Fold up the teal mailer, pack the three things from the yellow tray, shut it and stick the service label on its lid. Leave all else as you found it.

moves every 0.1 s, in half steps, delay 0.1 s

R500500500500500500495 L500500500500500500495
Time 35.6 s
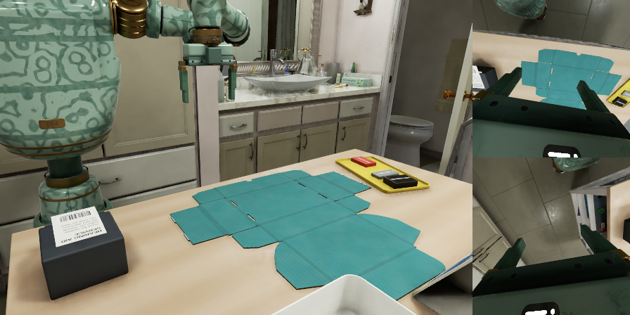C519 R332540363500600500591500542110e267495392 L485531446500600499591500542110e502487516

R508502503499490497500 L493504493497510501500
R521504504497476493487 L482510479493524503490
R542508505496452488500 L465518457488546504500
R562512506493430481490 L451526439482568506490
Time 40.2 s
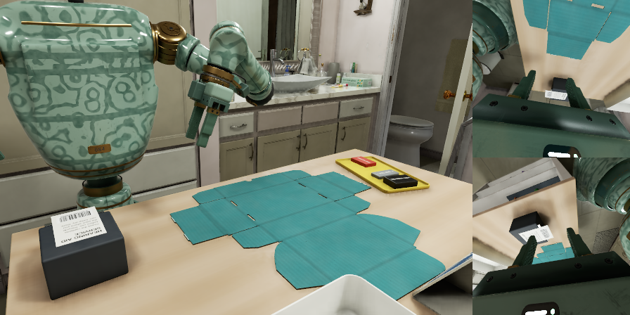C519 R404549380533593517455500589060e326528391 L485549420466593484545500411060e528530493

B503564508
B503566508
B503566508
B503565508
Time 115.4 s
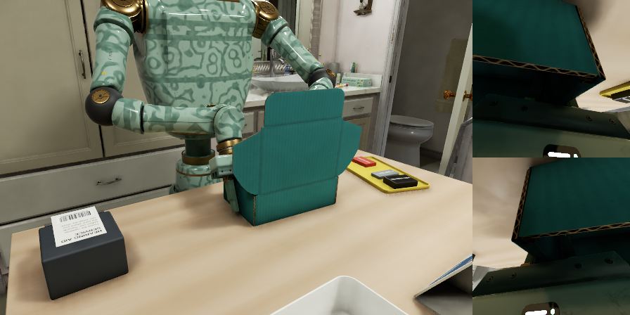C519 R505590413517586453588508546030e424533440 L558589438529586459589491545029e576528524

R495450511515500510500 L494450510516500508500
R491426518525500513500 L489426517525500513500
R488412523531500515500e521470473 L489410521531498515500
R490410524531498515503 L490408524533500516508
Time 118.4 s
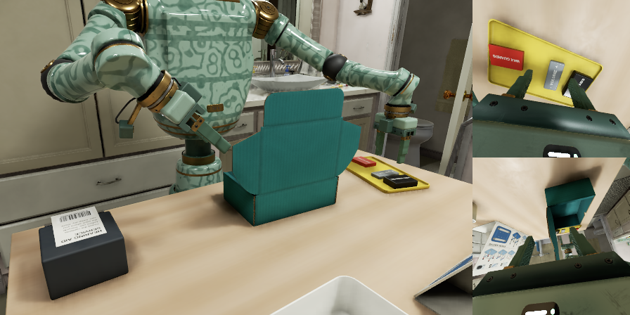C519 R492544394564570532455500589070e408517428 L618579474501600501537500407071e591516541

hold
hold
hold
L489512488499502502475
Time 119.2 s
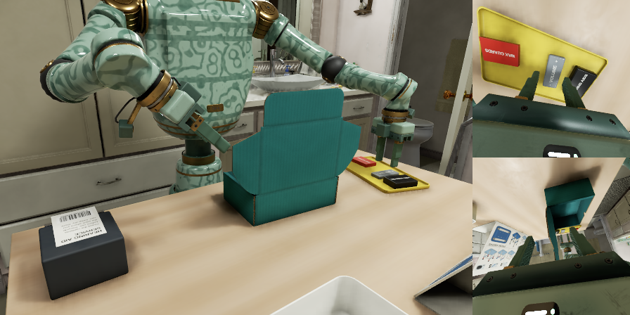C519 R492544394564570532455500589070e408517428 L614584471500600500536500407046e589519539

L499526502
L499522502
L500516500
L500512500
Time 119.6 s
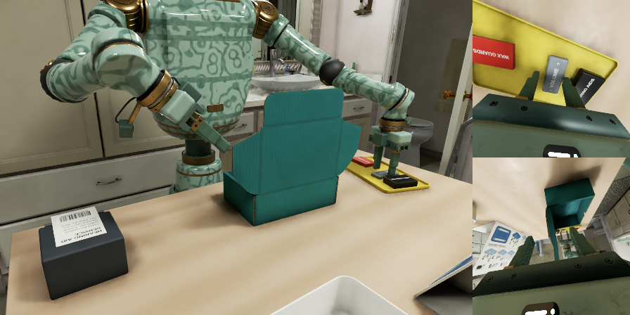C519 R492544394564570532455500589070e408517428 L614590471500600500535500406046e587521537

L500506500
hold
hold
L499500502500500500497
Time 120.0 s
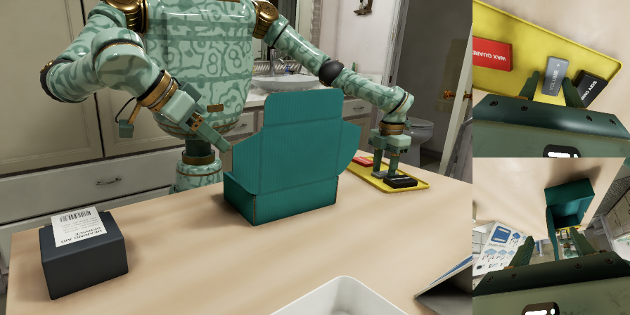C519 R492544394564570532455500589070e408517428 L614591471500600500535500407046e587521537

hold
L500500500500500500497
hold
L500498500500500500497
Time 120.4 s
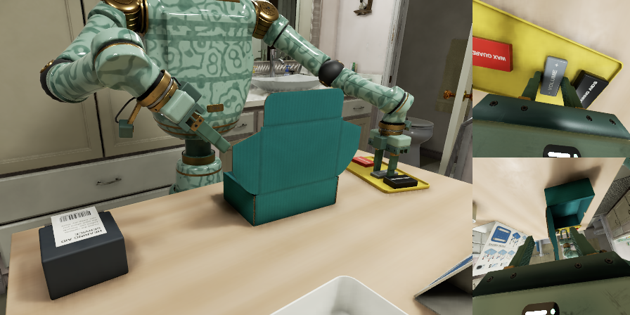C519 R492544394564570532455500589070e408517428 L614591471500600500535500407040e587521537

hold
L499498502500500500497
hold
L500500500500500500497
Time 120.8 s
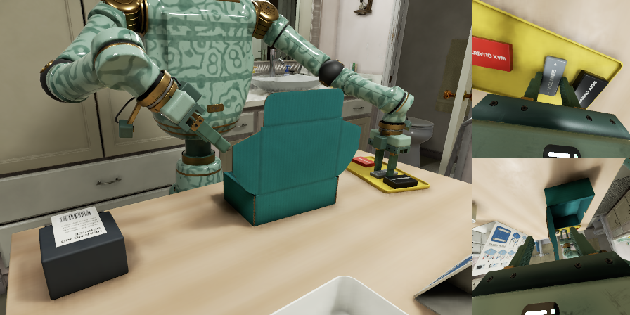C519 R492544394564570532455500589070e408517428 L614591471500600500535500407035e587521537

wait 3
L499498502
L499492502
L499480502
L500456500
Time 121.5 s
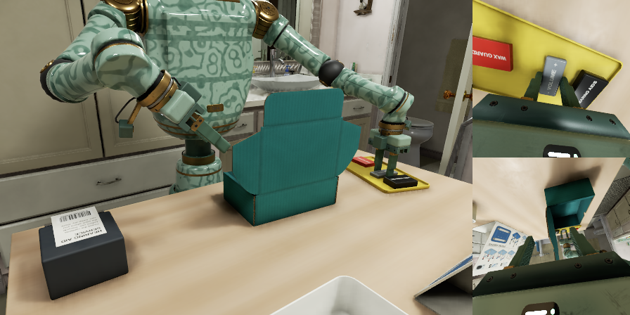C519 R492544394564570532455500589070e408517428 L614589471500600500535500406035e587521538

L500434500
L500418500
L502418501
L500444500
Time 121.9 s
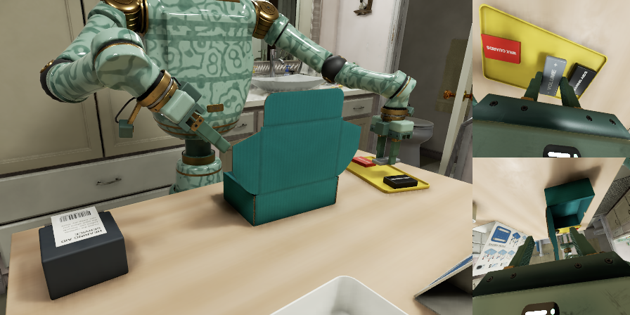C519 R492544394564570532455500589070e408517428 L614574471500600500535500407035e592515541

hold
hold
hold
hold
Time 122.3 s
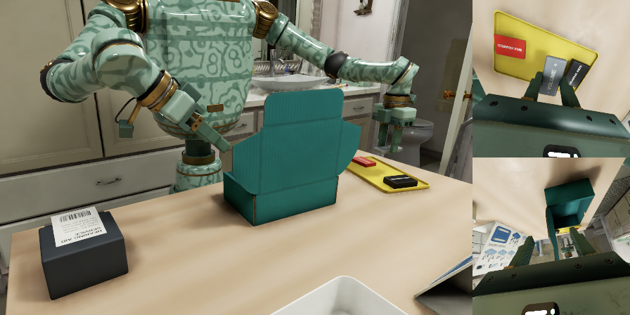C519 R492544394564570532455500589070e408517428 L614571471500600500536500407035e592514541

L479482496500498500500
L453468489500492500500
L422462485501470498500
L401466481500444500500
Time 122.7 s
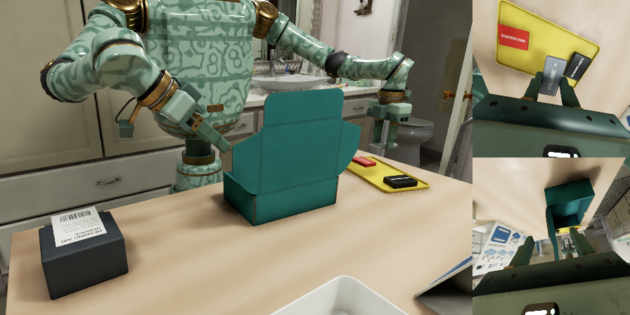C519 R492544394564570532455500589070e408517428 L605566469500600500544500410035e593513541

L392478480502420501500
L392492480502402501500
L393498478502392501500
L393498478500390500500
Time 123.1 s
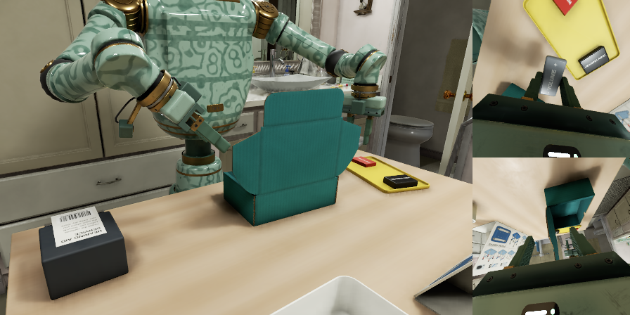C519 R492544394564570532455500589070e408517428 L583564464500600500590500456035e592513536

L391500479500390500500
L392500477500394500500e479506451
L390500464500412500500e467508437
L385500447501434503500e452508418
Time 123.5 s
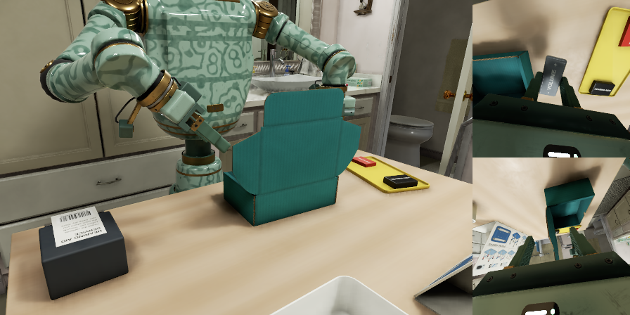C519 R492544394564570532455500589070e408517428 L557564457500600500594500533035e587514525

R500500500 L380502425499462502500e432506401
L376504408500484500500e412506391
L374504400
L376506401
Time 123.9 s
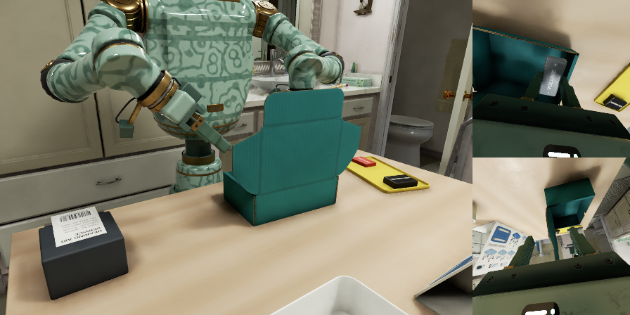C519 R492544394564570532455500589070e408517428 L535565440500600501590499545035e570514503

L388516411
L405534426
L441564454
L475590480
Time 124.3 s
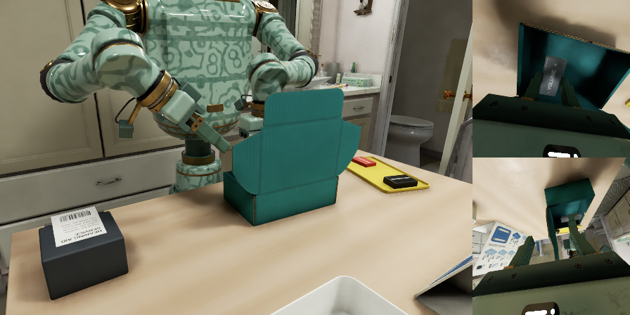C519 R492544394564570532455500589070e408517428 L515572424500600502590499544035e547514489

L496594495
L502582501
L502558501
L502534501497500501511
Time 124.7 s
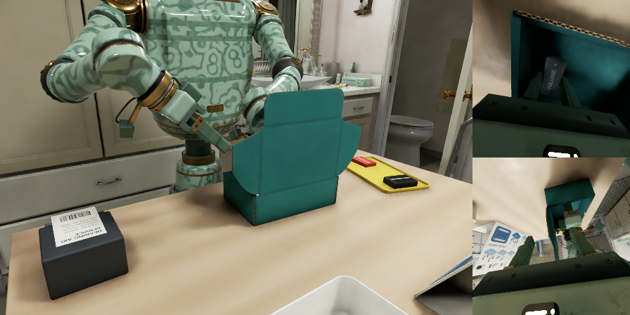C519 R492544394564570532455500589070e408517428 L514589423500600501590500544035e539518490

L502514501
hold
hold
hold
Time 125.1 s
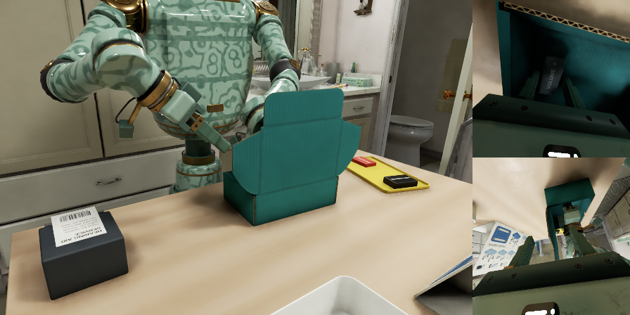C519 R492544394564570532455500589070e408517428 L515591423500600500590500544046e538519490

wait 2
L500486500
L500466500
L500434500
L502408501
